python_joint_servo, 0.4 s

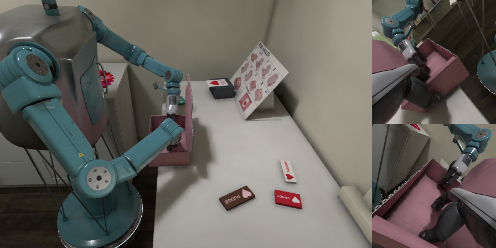R joints 38 32 -55 98 64 -60 -36, 417 -75 767, 0 1 -100, 16 99 1, 64, tips 16 5 124, 21 84 125, 4 86 125. L joints 45 35 -60 97 75 -62 -46, 418 91 781, 0 1 -100, 0 100 1, 6, tips 15 -36 123, 21 -57 124, 4 -58 122. Torso joints 296. Base. Camera 418 -768 1446, 6 79 -61, 100 -6 2
right.servo_j([0.672, 0.563, -0.954, 1.718, 1.119, -1.051, -0.635])
right.gripper.move(0.064)
right.move_thumb(0.016, 0.005, 0.124)
right.move_index(0.021, 0.084, 0.125)
right.move_middle(0.004, 0.086, 0.125)
left.servo_j([0.793, 0.616, -1.046, 1.692, 1.302, -1.081, -0.802])
left.gripper.move(0.006)
left.move_thumb(0.015, -0.036, 0.123)
left.move_index(0.021, -0.057, 0.124)
left.move_middle(0.004, -0.058, 0.122)
torso.move(0.296)
base.move(0.000, 0.000, 0.000)

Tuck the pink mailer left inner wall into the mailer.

right.servo_j([0.661, 0.559, -0.960, 1.695, 1.118, -1.037, -0.654])
right.gripper.move(0.063)
right.move_thumb(0.015, 0.008, 0.124)
right.move_index(0.021, 0.086, 0.125)
left.servo_j([0.792, 0.612, -1.046, 1.685, 1.305, -1.079, -0.807])
left.gripper.move(0.012)
left.move_thumb(0.015, -0.033, 0.123)
left.move_index(0.021, -0.061, 0.125)
left.move_middle(0.004, -0.061, 0.122)
